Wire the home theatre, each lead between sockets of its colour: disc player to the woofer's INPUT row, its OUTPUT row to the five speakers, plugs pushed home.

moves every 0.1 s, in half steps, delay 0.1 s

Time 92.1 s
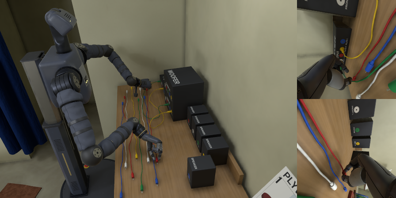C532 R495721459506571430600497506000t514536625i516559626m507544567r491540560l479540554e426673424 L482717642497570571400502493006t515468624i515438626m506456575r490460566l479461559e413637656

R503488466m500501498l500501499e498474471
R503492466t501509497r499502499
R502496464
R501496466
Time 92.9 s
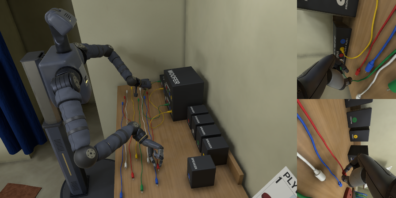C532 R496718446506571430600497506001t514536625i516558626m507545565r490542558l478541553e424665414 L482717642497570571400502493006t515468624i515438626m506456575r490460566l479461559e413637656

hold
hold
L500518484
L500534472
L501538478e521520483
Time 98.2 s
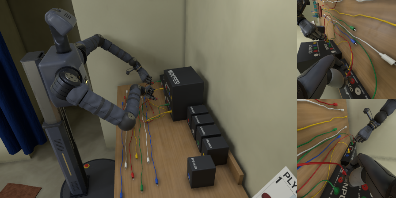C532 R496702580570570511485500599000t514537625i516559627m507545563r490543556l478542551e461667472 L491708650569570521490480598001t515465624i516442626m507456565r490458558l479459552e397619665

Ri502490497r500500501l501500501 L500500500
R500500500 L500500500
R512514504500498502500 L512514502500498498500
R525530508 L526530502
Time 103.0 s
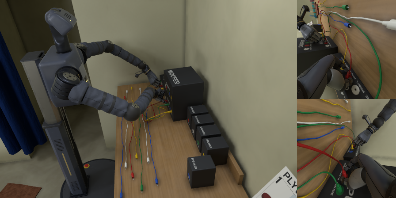C532 R513711584567572517476500597011t516529624i515567626m507544569r490541561l478539556e468657478 L509717653571568518495480598011t516471624i515434626m507456569r490459562l478460556e415629658

R497490495i500499500r500500502 L496490497t499500501m499500502r500500502l500500502
R489478492t499501500i500498500m500499504r500499503l501500503 L490478498t499499501i500504500m499501504r500501503l501500502
R485472481500502500500t500502500i501497500 L482474497500496500500t500495499i501507498m500501503r500501502
R482472471500508500500t501513497i502487496m500499501r499500500l500500501 L479480493498492500500t499498500i500503500m500500502r500501502
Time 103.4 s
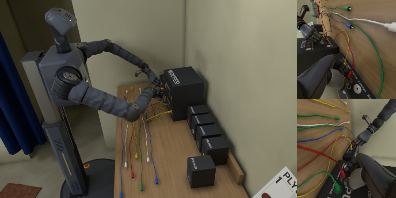C532 R512708582567572517476500597010t515529624i515566625m506544573r490540565l479539558e468657476 L507715653571568518495480598010t515471625i515436626m506457573r490460565l479461559e413628659

R479478450500516500500t500501500i500497500m500500501r500500501l500500501 L478486488498484498500t500499500
R481484430500524500500t501512496i502488496m500500499r500500499l500500499 L478490484496476497500
R481488412500530498500t499496501i499504501m500500501r500500501l500500501 L479492480496470497500
R483492402500534498500t501507498i501493498m500500499r500500499l500500499 L479492479497470495500
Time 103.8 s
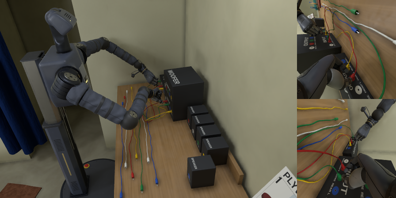C532 R508704570569572508489499599000t516538622i517555623m506544573r490540565l479539559e465661466 L503712650569567526481482596007t515469624i515438626m506457574r490460566l479461559e406624662

R484496396500534500500t499495502i498505502m500500501r500500501l500500501 L479494479497470495500
R486500397498534500500t499494502i499505502 L479496479496470497500
R485502399498534498500 L481498477496470497500
R488504397500534498500e462510435 L481498479497470495500
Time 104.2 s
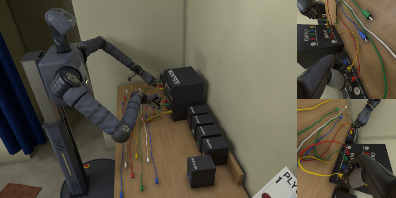C532 R504703547569572490514500599003t515534624i516560625m506544574r490540566l478539560e456667451 L498711646563567540459485590007t515469624i515438626m506457574r490460566l479461559e401623664

R490504397500532500500 L481498477497470495500
R490504397498532500500 L481498477496470497500
R490506397498534500500 L483498479496470497500
R490508397498534500500 L483498479497470495500
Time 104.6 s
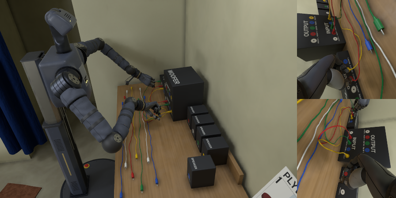C532 R502704524565572474538499593006t515531624i516561625m506544574r490540566l478539560e447669437 L494711642554567552439489578007t515469624i515438626m506457574r490460566l479461559e397625664

R490508397500534498500 L483500477497470495500
R492508397500534498500 L483500477498470498500
R492510396498534500500e466480448 L483502477498470498500
R494510396498534500500 L483502477497470495500
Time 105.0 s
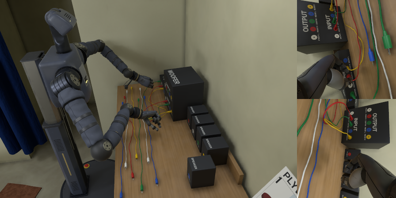C532 R500705501557571459560498580006t515531624i516561625m506544574r490540566l478539560e437668425 L490710637543566561423492563007t515469624i515438626m506457574r490460566l479461559e398629663

R494510398500532500500 L483504477497470495500
R492510397500532500500 L485502477496470497500
R492512396498534500500 L485502477496470497500
R494512396498534498500 L483504477498470498500
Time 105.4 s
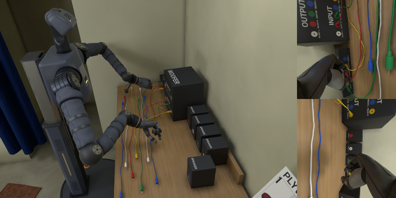C532 R497708478545571446578499563006t515531624i516561625m506544574r490540566l478539560e430662415 L486711633530567567410496544007t515469624i515438626m506457574r490460566l479461559e402633661

R494514396500534498500e476464462 L485506477499470496500
R494514396500534500500 L485506477497470495500
R494516396498534500500 L485508479496470497500
R494516396498532500500 L487508480496470497500
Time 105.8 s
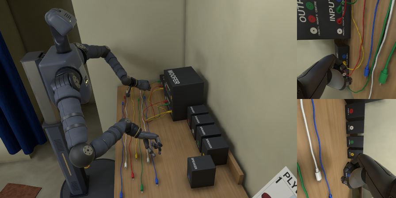C532 R496711455531571437591498542006t515531624i516561625m506544574r490540566l478539560e424655407 L482712628517568571403500523007t515469624i515438626m506457574r490460566l479461559e407639658

R497518404500532500500 L487510480498470498500e532528475
R497520413500534498500 L487512480498470498500e532526475
R499522431500530500500 L490516484496472497500
R500520451500526500500 L492520487496476497500
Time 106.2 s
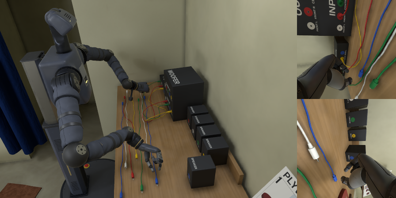C532 R494715434515571431598497518006t515531624i516561625m506544574r490540566l478539560e420649402 L478715624502570572400502501007t515469624i515438626m506457574r490460566l479461559e413646653

R498514475500516500500 L497514493498484498500
L498506498
hold
R500498500
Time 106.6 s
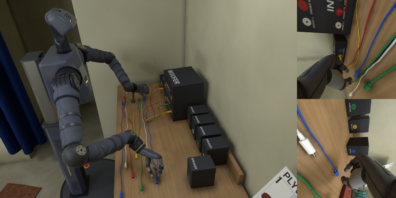C532 R494717430508571430600497509006t515531624i516561625m506544574r490540566l478539560e420650402 L477717623496571570400503491007t515469624i515438626m506457574r490460566l479461559e416650649

R500500500 L500500500
R500512500498502500500 L508512501
R500528500 L516528502500498500500
R502534500500502500500 L514528500
R500532500 L506520499
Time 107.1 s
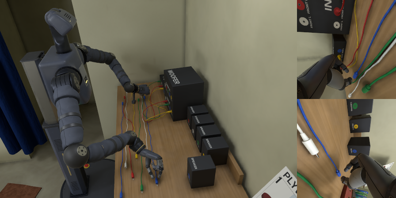C532 R494720430508570429600497508006t515531624i516561625m506544574r490540566l478539560e420652404 L479720623495571571400503491007t515469624i515438626m506457574r490460566l479461559e417651648

R500524500 L496512499
R500514500 L488510500
R500506500 L488512500t500499500
L492512499
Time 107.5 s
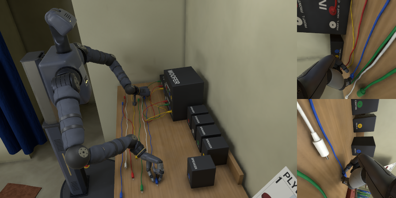C532 R494725430507571430600497507006t514531624i516561625m506544574r490540566l478539560e420655405 L478723623495571570401503490007t515469624i515438626m506457574r490460566l479461559e417653647

Rt502500500i500501500 L496510497
R498504500 L496508499
Lt502501500
Rt503500500i500502500
